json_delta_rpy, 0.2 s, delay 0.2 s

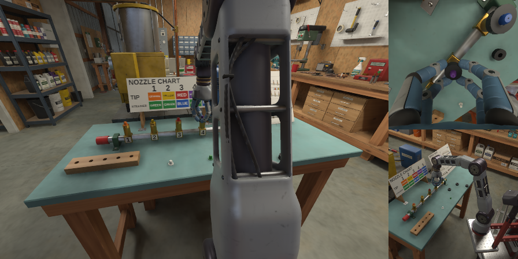R 717 -360 96, 0 1 -100, -100 -9 -1, 20, tips 19 -18 146, 18 18 145, -18 13 145, -18 -10 145. Base. Head -47 27. Camera 312 124 366, 61 -65 -46, -73 -68 0

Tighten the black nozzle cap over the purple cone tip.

{"arm": {"grip": 0.24, "thumb": {"thumb_x": 0.1, "thumb_y": 2.4, "thumb_z": -0.1}, "index": {"index_x": 0.0, "index_y": -2.3, "index_z": 0.8}, "middle": {"middle_x": 0.0, "middle_y": -2.6, "middle_z": 0.6}, "ring": {"ring_x": 0.0, "ring_y": 2.9, "ring_z": 0.5}}}
